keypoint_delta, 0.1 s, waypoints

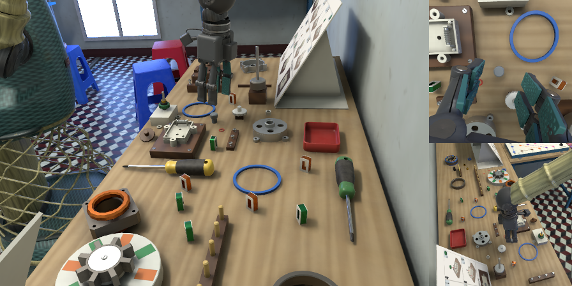R -28 337 821, -10 99 5, 50 0 87, 56. Camera 423, -4 51 86, 100 8 0

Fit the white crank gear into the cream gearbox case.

R527501520539502482503500497
